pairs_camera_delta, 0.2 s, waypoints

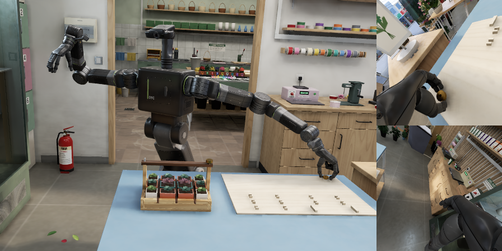R -664 -295 1805, -5 97 25, -47 20 -86, 96, tips 15 -12 123, 21 106 124, 4 106 125, -13 107 122, -28 104 102. L 677 248 1676, -5 97 25, -91 -15 38, 30, tips 15 -25 124, 24 -70 125, 6 -69 126, -10 -40 66, -21 -40 59. Base. Camera 657, 5 -97 -26

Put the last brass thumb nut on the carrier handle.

R: position x=-1 y=+0 z=+0 rotation rx=+0.2 ry=+0.0 rz=-0.2 | L: position x=+0 y=+0 z=+0 rotation rx=+0.5 ry=+0.1 rz=+0.0 grip=-11 thumb thumb_x=+0 thumb_y=-4 thumb_z=+0 index index_x=+0 index_y=+6 index_z=+0 middle middle_x=+0 middle_y=+8 middle_z=+0 ring ring_x=+0 ring_y=+0 ring_z=+0 little little_x=-1 little_y=+0 little_z=-1 | base forward=+0 left=+0 turn_left=+0.0
